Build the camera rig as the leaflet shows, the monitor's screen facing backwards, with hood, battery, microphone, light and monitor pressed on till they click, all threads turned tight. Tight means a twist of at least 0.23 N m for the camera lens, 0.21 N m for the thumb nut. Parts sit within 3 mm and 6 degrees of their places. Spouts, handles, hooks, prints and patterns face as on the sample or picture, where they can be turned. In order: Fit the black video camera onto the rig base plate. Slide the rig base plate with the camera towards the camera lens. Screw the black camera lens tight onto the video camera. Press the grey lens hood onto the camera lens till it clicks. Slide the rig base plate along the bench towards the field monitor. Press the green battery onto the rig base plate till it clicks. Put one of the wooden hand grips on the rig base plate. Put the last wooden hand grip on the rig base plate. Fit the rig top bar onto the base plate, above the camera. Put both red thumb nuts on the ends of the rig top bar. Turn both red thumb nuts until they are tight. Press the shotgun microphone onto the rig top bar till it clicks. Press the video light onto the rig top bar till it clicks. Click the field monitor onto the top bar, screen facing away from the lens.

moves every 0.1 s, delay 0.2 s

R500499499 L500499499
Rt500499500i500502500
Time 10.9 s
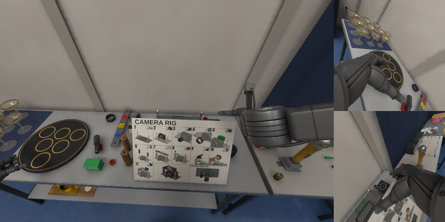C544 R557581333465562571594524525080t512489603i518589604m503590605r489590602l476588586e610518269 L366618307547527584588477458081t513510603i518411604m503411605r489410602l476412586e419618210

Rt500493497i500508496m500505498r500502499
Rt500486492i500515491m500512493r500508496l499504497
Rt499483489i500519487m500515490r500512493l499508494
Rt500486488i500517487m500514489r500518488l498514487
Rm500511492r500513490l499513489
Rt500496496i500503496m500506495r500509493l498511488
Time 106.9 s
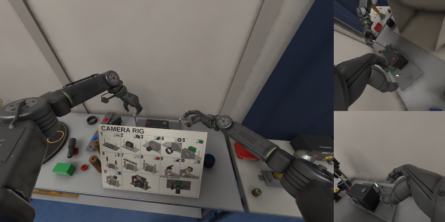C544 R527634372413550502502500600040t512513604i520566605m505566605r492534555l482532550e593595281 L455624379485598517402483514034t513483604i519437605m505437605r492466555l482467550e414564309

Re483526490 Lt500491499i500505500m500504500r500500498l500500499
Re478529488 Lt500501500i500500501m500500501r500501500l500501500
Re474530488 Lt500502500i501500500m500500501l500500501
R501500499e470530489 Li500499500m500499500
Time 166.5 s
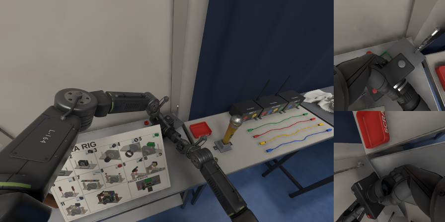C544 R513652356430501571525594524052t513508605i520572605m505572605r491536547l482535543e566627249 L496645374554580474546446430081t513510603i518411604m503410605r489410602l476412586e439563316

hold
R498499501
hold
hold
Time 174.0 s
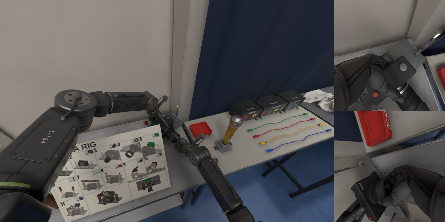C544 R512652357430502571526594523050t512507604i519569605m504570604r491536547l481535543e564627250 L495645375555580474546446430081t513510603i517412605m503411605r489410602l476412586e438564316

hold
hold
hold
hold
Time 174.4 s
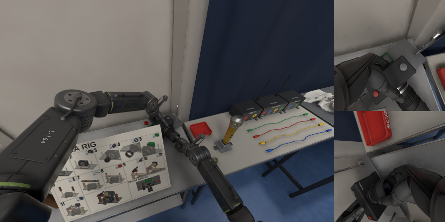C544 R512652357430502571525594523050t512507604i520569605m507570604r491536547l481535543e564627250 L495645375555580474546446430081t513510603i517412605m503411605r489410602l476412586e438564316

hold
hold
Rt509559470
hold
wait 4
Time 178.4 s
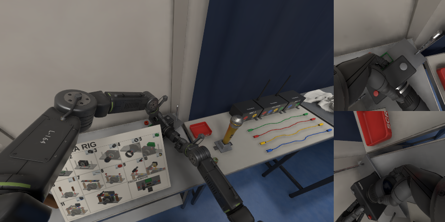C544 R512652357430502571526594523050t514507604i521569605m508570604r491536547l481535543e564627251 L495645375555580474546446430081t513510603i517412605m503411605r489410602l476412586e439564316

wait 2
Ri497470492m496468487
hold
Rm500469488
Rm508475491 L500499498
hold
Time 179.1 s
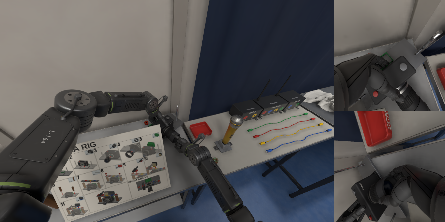C544 R512652357430501571526594523048t513507604i521569605m496568604r491536547l481535543e564627250 L495645375555580474546446430081t513510603i517412605m503411605r489410602l476412586e438564316

Ri496469491m505472489
R501499499
R501498500500500500500t504551479i497474494m505477492
R500498500t501521497i499490499m503491498
Rt500499500i500501500m500500501
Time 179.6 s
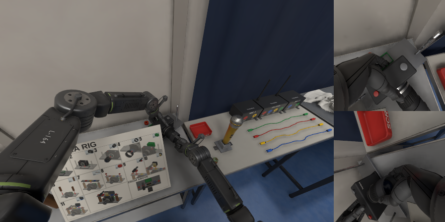C544 R512652357430502571526594523049t514508604i522570605m499569604r491536547l481535543e564627251 L495645375555580474546446430081t513510603i517412605m503411605r489410602l476412586e438564316

Rt500499500m499501500
Rt500499500i500501500m499501500
Rt500499500i500502500m500501500
Rt500496499i500504500m500504500r500500501l500500501
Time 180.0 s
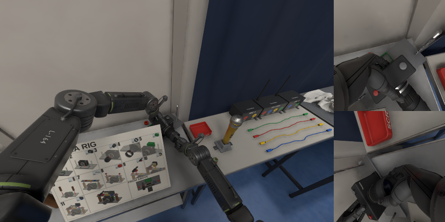C544 R512652358430502571526594523055t514505604i522573605m498572604r491536547l481535543e563627251 L495645376554580474546446430081t513510603i517412605m503411605r489410602l476412586e438564316

Rt500491499i499510500m502512500r500498503l501499503
Rt499489500i499513500m505517500r501497504l501497504
Ri498509500m505513500r500499504l501499503
Ri499504500m505505501r500500503l501498503
Ri499499500m503501500r500500503
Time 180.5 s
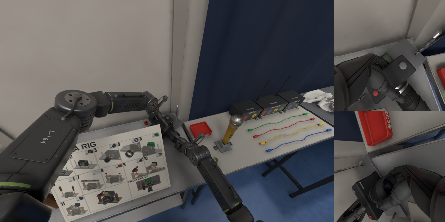C544 R512652358430502571526594523077t513495604i521585605m501585605r492534551l482533546e564627251 L495645376555580474546446430081t513510603i517412605m503411605r489410602l476412586e438564316

Rt500501500i500498500m503501500l500499502
Rm501500500r500500502l500500501
R501500499r500500502
Rl500501501
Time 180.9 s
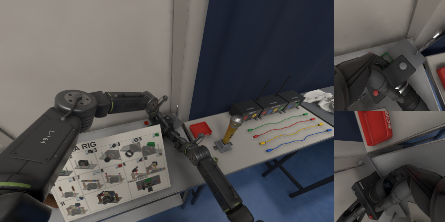C544 R512652358430502571526594523078t513494604i520581607m506588605r492534554l482532549e564627251 L495645376555580474546446430081t513510603i517412605m503411605r489410602l476412586e438564316

Rm500499500
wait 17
Rm500499500
hold
Rm500498500
hold
hold
hold
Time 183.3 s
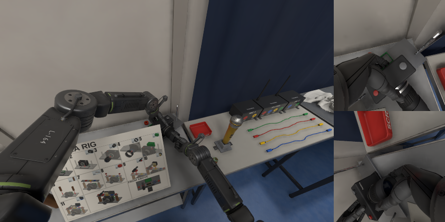C544 R512652358430502571526594523076t513494604i520582607m506585605r492534556l482533550e564627251 L495645376555580474546446430081t513510603i517412605m503411605r489410602l476412586e438564316

Ri500503499
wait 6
R509499489e512500494 L498487500
R518498481500500498500t500505501m500498500 L497475501t500493501i500503500m501503500r500503500l500502501
R524494480501498493500t500511501i500498499m500492500 L497462500502503501500t500487501i500508500m501509500r500508500l500506503
R524487486503497488500t500514501i500494499m500488500 L500457497503506501500t500485501i500511500m500512500r500512500l500508504e489474500
R521481496504496482500t500511500m500488500 L504465493505512501500t500487500m500512500r500512500e490476499
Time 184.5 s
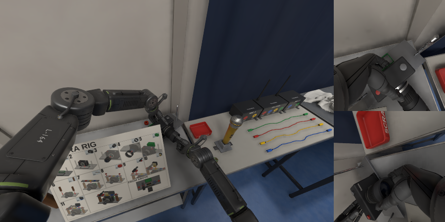C544 R516652354430503571528593523070t513499605i520581607m506582605r492534556l482533550e568627247 L494639376554580474546446429076t513504604i517417606m504414605r489414602l476415587e436561316

R518476505505495478500t500509500m500488500 L507477489507516501500t500488500i501509499m500512500r500512500l501506503
R518471513506493476500t500502500i500495499m500495500 L509488486509520501500t500493500i501510500m500512500r500512500l501509502
R522467518507492476500t500502500i500491500m500496500 L510492485510522501500t500495500i500506500m500505500r500505500l500509502
R527462522507490477500t500499500i501500500m500499500 L510493483510522501500t500499500i500501500r500504500l500507501
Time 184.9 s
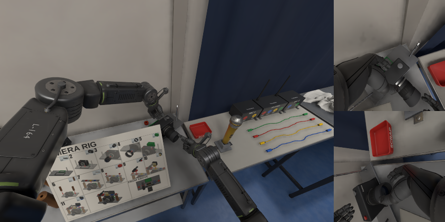C544 R522646354428515568545584529048t513510605i520574606m506568605r492534556l482533550e574626249 L496630374549583472535452419046t513489604i518430605m504430605r489429602l477424591e433554316

R532459525507489477500t500515498i500497500m500491498r500500499e531475533 L511493483510522501500t500490499i500504500m500501500r500502500l500504500
R535458527507489478500t500500499m500499500r499500500e533471534 L511493483510522501500t500499500i500503500m500502500l500501500
R536458528506489480500t500500499r499500500 L511494483510523501500t501491499i500507500m500504500l500501500
R531464525505490484500t500502499i500498499m499500500r500500501 L511494483510523501500t500504500i499500500m500502500
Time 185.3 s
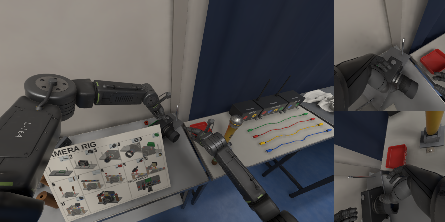C544 R531634362426529561561568541035t513518604i520569606m506562605r492534555l482533550e583619259 L499629369541586471514462409037t513483604i518434605m503433605r489433602l477431592e430552315

R525471519504492488500t500499500i500497499m500501500r501500500 L511494484510523501500i500499500e498493499
R516481511i500498500 L510493484510522501500e497494499
R508490505502498496500 L510493483510522501500e497495499
L510493483510523501500e497496499
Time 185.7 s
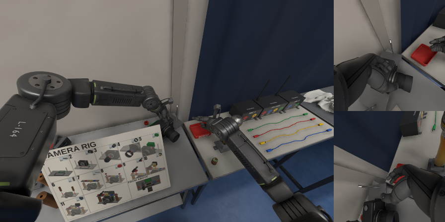C544 R540625368426538556566556550038t513515604i520566605m505565605r492534556l482533550e590611266 L502627364532590471491473404038t513486604i518435605m503435605r489434602l477432592e428550315

L510493483510523501500e497498499
L510493484509522501500e498497499
L509494485508520501500
L508495488507516501500
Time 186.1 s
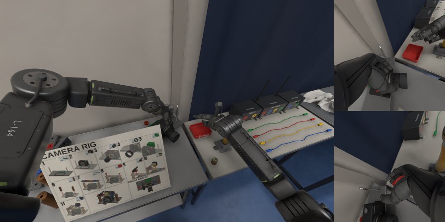C544 R541624369426538556567554551039t513514604i520566605m506565605r492534555l482533550e590611266 L505625359524594474468483407039t513487604i518435605m503435605r489434602l477432592e427548314

L505496490505512501500
L503497493503508500500
L501498496502504500500
hold
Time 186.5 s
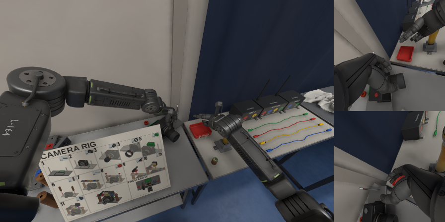C544 R541624369426538556567554551039t513514604i520566605m506565605r492534555l482533550e590610266 L507623356519595477453489412039t513487604i518435605m503435605r489434602l477432592e426547314

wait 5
L499500499
hold
hold
B500499504
B502497516
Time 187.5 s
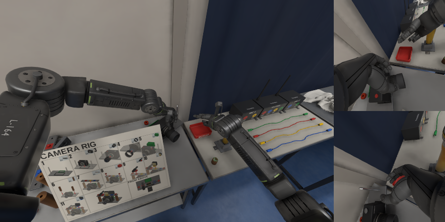C544 R541624369426538556567554551039t513514604i520566605m506565605r492534555l482533550e590610266 L507624356519596478453489413039t513487604i518435605m503435605r489434602l477432592e426547314

B504494533
B506491549
B507489560
B508488566
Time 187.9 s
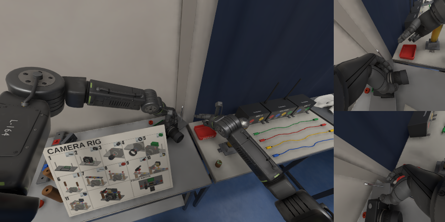C544 R541624369426538556567554551039t513514604i520566605m506565605r492534555l482533550e590610267 L507624356519596478453489413039t513487604i518435605m503435605r489434602l477432592e426547314

B508488567
B508489563
B507491554
B505493540
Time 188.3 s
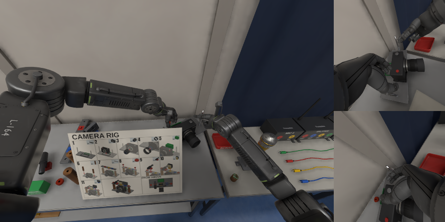C544 R541624369426538556567554551039t513514604i520566605m506565605r492534555l482533550e590610266 L507624356519596478453489413039t513487604i518435605m503435605r489434602l477432592e426547314

B502496524
R500498498
hold
hold
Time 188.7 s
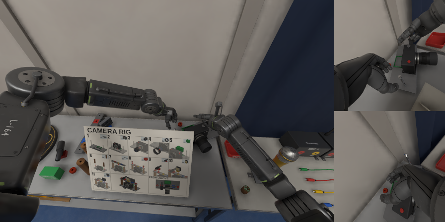C544 R541624369426538556567554551039t513513604i520566605m506565605r492534555l482533550e590610266 L507624356519596478453489413039t513487604i518435605m503435605r489434602l477432592e426547314

hold
hold
Re495503500
Re484512497
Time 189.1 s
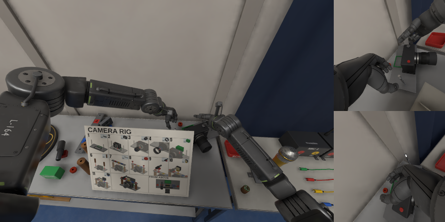C544 R541624369426538556567554551039t513513604i520566605m506565605r492534555l482533550e590610266 L507624356519596478453489413039t513487604i518435605m503435605r489434602l477432592e426547314

Re472520494
Re462524492
Re456524492
Re461519494
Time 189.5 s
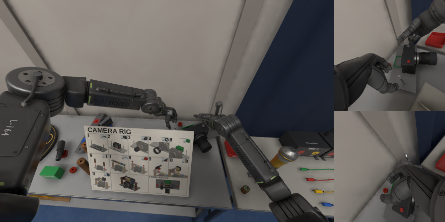C544 R541623369426538555566554551039t513513604i520566605m506565605r492534555l482533550e584615265 L507624356519596478453489413039t513487604i518435605m503435605r489434602l477432592e426547314

hold
hold
hold
hold
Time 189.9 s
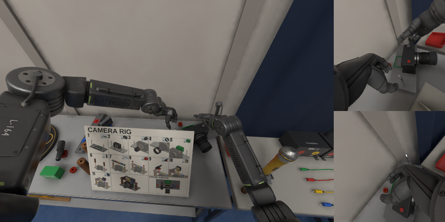C544 R541623369426538555566554551039t513513604i520566605m506565605r492534555l482533550e575620263 L507624356519596478453489413039t513487604i518435605m503435605r489434602l477432592e426547314

hold
R511497503502497497500 L500499498502504500500
R524495508503494494500 L501499498503508500500
R538493514506490490500 L501499497505511501500
R546492517509488488500 L502498498505513501500
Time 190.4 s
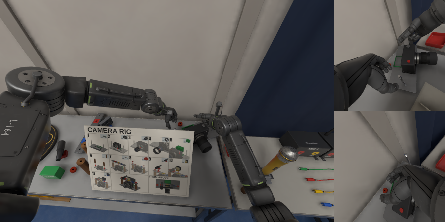C544 R542623370426539555567553552039t513513604i520566605m506565605r492534555l482533550e576619263 L507623356519596478451490413039t513487604i518435605m503435605r489434602l477432592e426547314

R545495516512488485500 L502498497506514501500
R539498513515490484500 L501498497506515501500
R530501510516493482500 L501499497506515501500
R523502508516496481500 L501499497505515501500
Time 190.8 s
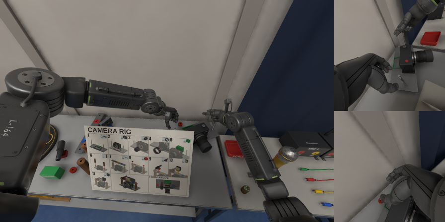C544 R555622375425544549565538565039t513513604i520566605m506565605r492534555l482533550e586614265 L507623356515597481439494421039t513487604i518435605m503435605r489434602l477432592e425548314

R518502507515498480500 L501499497505515501500
R514503506514499481500 L501499497505515501500
R511509505511500483500 L501498497506515500500
R508518504508501487500 L501498497506515500500
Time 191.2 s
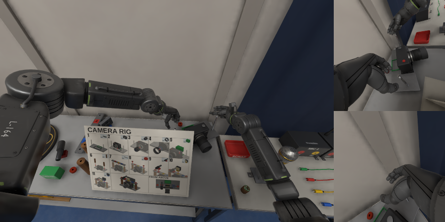C544 R564623378433551555567509573039t513513604i520566605m506565605r492534555l482533550e588613263 L508623355510598485426498433039t513487604i518435605m503435605r489434602l477432592e425550314

R505529502505501491500 L501499497505515500500
R502536500 L501499498505515501500
R500537499 L501499498505514501500e500507500
R500533499t500502500i500497500m500497500 L501499498505515501500
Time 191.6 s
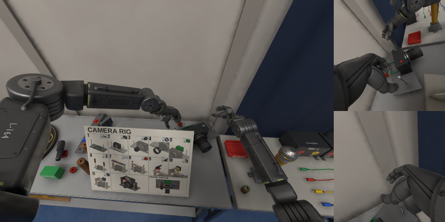C544 R566629380440554559568497573039t513513604i520566605m506565605r492534555l482533550e586615262 L508623355508599489417501445039t513487604i518435605m503435605r489434602l477432592e424552314

R500522499t500505500i500495500m500495500 L500499497505515501500
R499511499i500495500m500495500 L500498497505515501500
R498504499i500495500m500495500 L501498498505515501500
R498501500t500503500i500495500m500495500 L501499497505515501500
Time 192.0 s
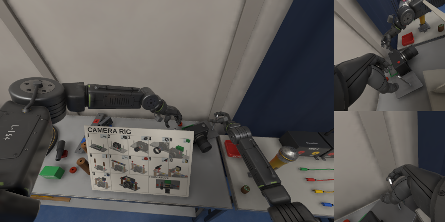C544 R566639380440555559568496573033t513516604i520562605m506562605r492534555l482533550e584617262 L508623355506600494409502459039t513487604i518435605m503435605r489434602l477432592e424554314

Rt500503500i500494500m500495500 L501499498504515501500
R499500500t500503500i500494500m500495500 L501499498504515501500
Rt500503500i500494500m500495500 L501499498504515501500
R499500500t500503500i500494500m500495500 L501499497505515500500
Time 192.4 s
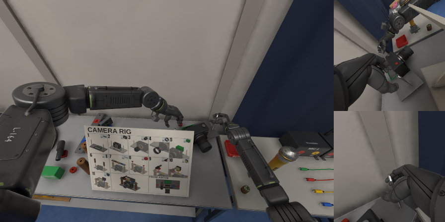C544 R566640380440555559568496573023t513520604i520556606m505556605r492534555l482533550e584617262 L509622355504600498403503475039t513487604i518435605m503435605r489434602l477432592e424558314

Rt500504500i500494500m500495500 L500499497505515500500
R498500500t500504500i500494500m500495500 L500499497505515500500e504504501
Rt500504500i500494500m500495500 L500499498504515501500
Rt499504500i500494499m500495500 L501498498504515501500
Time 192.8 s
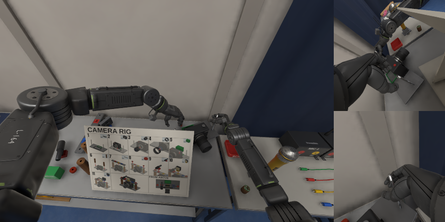C544 R566640380441555559568496573013t513524604i520548606m505550605r492534555l482533550e583617262 L509622354503600502400503491039t513487604i518435605m503435605r489434602l477432592e425560314

R499499500t499504500i500496499m500495500 L501498498504515501500
R499500500t500504501m500496500 L501498497505515500500
R498500500t500504500 L501499498505515500500
Rt500505500 L501499498504515500500
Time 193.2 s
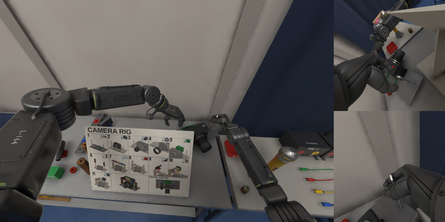C544 R565640381441555559568496573002t512528604i520542605m506544606r492534555l482533550e583617262 L509622354503600507400502508039t513487604i518435605m503435605r489434602l477432592e426561314

R498500500t500506500 L500501498504515501500
Rt500505500 L500504498504515501500
Rt500504499i500498500m500498499 L500515498504512501500
R499500500t501511495i499494498m499494497r500500498l501500499 L500527498503508500500
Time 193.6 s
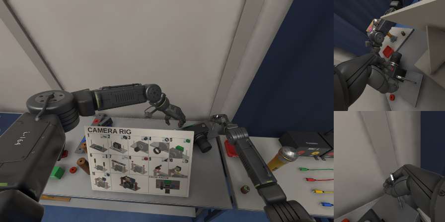C544 R565641381441555559568496573000t513533605i520542605m506542606r492534555l482533550e583617263 L509622354504599511403501525039t513487604i518435605m503435605r489434602l477432592e428563314

Rt500504498i499497499m499497498l501500498 L500532498501505500500
R498500500t500504499r500500497 L500531498
Rl500500498 L500521498
Rr499500498
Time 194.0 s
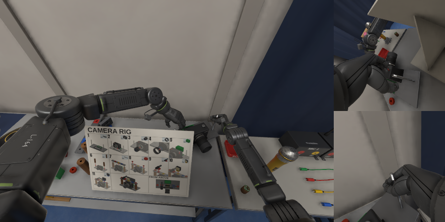C544 R565641381440555559568496573000t512535604i520541605m505541605r492534554l483533548e582617263 L510630354505599513406500534039t513487604i518435605m503435605r489434602l477432592e430569314

Rr499501498l500501499
L499501499t500498500i500503500m500503500r500503500l500501500
Rm500498499 Lt500495500i500505500m500505500r500505500l500503500e502497501
Lm500505500r500505500l500504500
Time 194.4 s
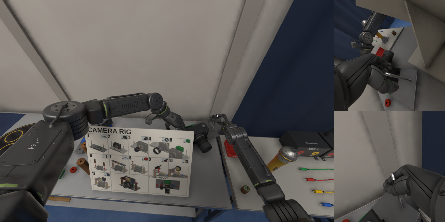C544 R565641381440555559568496573000t512535605i520542605m505541605r491534551l482534547e582617263 L510634354505599513406500534039t513486604i518435605m503435605r489434602l477432592e431571314

Lt500496500i500505500m500505500r500505500
R499499500 Lt500497500i500505500m500505500r500505500l500504500
Lt500497500i500505500m500505500r500505500l500504500
Lt500497500i500505500m500505500r500505500l500504500
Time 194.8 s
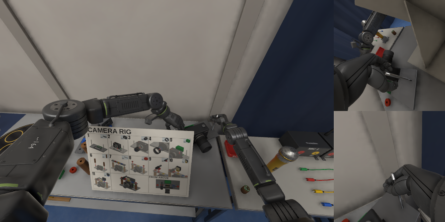C544 R564641381440555559568496573000t512535605i520542605m505541605r491535551l482534546e582617263 L510634354505599513406500534028t513482604i518441605m504441605r490440602l477436592e431570314

Lt500497500i500505500m500505500r500505500l500504500
Lt500497500i500505500m500505500r500505500l500505500
Lt500496500i500505500m500505500r500505500l500505500
Lt500496500i500505500m500505500r500505500l500506500
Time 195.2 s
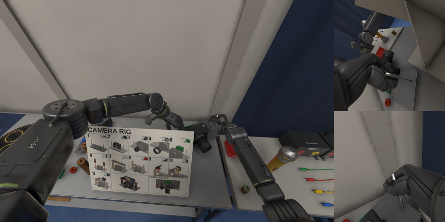C544 R564641382441555559568496573000t512535605i520542605m505541605r491535551l482534546e582617263 L510634354505599513406500534019t513478604i518447605m504447605r490446602l477441592e431570314

Lt500496500i500500499m500505500r500505500l500506500
Lt500496500i500499499m500505500r500506500l500506500
Lt500496501m500505500r500506500l500506500
Lt500496500l500506500
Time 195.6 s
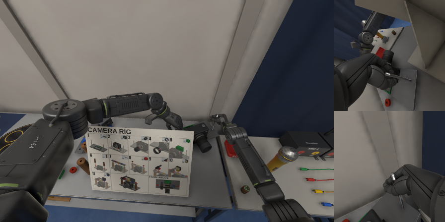C544 R564641382440555559568496573000t512535605i520542605m505541605r491535551l482534546e582617263 L510634354505599513406500534010t513474604i518449605m504454605r489452602l476448592e431570314

Lt500495500i500499501l501505500
R500499498 Lt500494500
Li500499500
Lt500496500i500502500
